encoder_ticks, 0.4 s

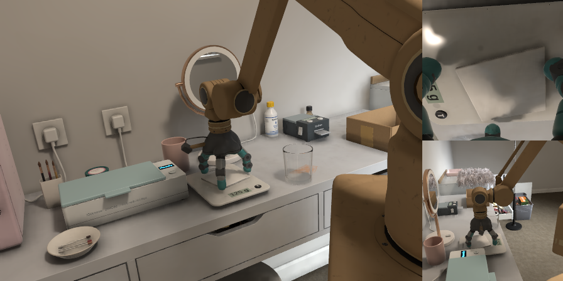R joints 46 60 145 0 89 32, 451 -443 47, 0 -1 -100, 20 -98 1, 117, tips 0 -69 119, 60 35 119, -60 35 120. Torso joints 109. Camera 157 398 425, 34 -89 -30, -94 -33 -10
2576,2727,3693,2046,3066,2414,117,0,-69,119,60,35,119,-60,35,120,109

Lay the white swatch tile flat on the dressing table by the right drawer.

2576,2739,3701,2046,3066,2413,118,0,-69,119,60,35,120,-60,35,120,109
